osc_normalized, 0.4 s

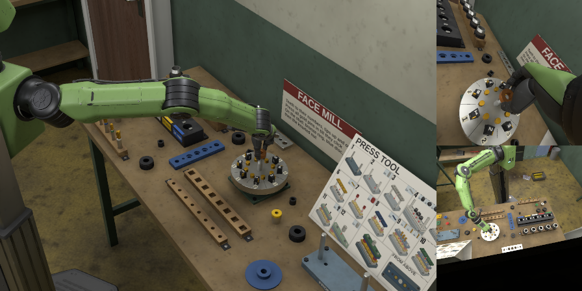R 476 -593 937, 2 0 -100, 99 15 2, 31, tips 15 23 124, 25 68 126, 6 69 126, -10 43 56. Base. Camera -826 -1086 2063, 70 35 -62, 44 -90 -1

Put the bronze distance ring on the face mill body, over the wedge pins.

[0.003, 0.003, -0.063, -0.001, 0.002, -0.115, 0.66, 0.000, 0.000, 0.000, 0.000, 0.000, 0.000, 0.000, 0.000, 0.000, 0.000, 0.000, 0.000, 0.000, 0.000, 0.000]
